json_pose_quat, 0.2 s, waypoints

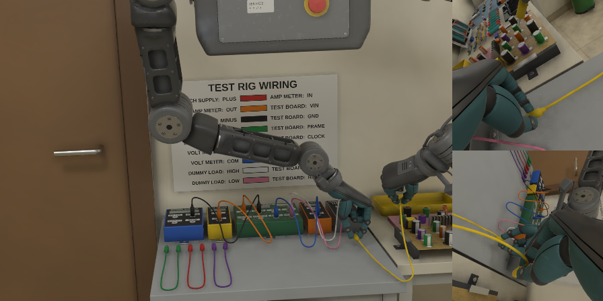R 84 -279 149, 64 -20 -74, 29 96 0, 0, tips 15 36 125, 17 52 126, 6 45 63, -10 42 57. L 168 -199 38, 0 0 -100, -9 100 0, 0, tips 15 -37 124, 16 -58 126, 7 -44 68, -10 -40 60. Base. Camera -1296 153 610, 97 -3 -23, -4 -100 -4
{"right": {"position": [0.084, -0.279, 0.149], "rotation": [0.355, 0.139, 0.923, -0.054], "gripper": 0.000, "thumb": [0.015, 0.036, 0.125], "index": [0.017, 0.052, 0.126], "middle": [0.006, 0.045, 0.063], "ring": [-0.010, 0.042, 0.057]}, "left": {"position": [0.168, -0.199, 0.038], "rotation": [0.002, 0.044, -0.999, -0.001], "gripper": 0.000, "thumb": [0.015, -0.037, 0.124], "index": [0.016, -0.058, 0.126], "middle": [0.007, -0.044, 0.068], "ring": [-0.010, -0.040, 0.060]}, "base": [0.000, 0.000, 0.000]}

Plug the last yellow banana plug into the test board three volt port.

{"right": {"thumb": [0.016, 0.048, 0.122], "index": [0.019, 0.041, 0.122]}, "left": {"position": [0.163, -0.198, 0.085], "rotation": [0.022, 0.041, -0.999, 0.000], "thumb": [0.016, -0.046, 0.121], "index": [0.018, -0.049, 0.122], "middle": [0.007, -0.044, 0.066], "ring": [-0.010, -0.041, 0.058]}}
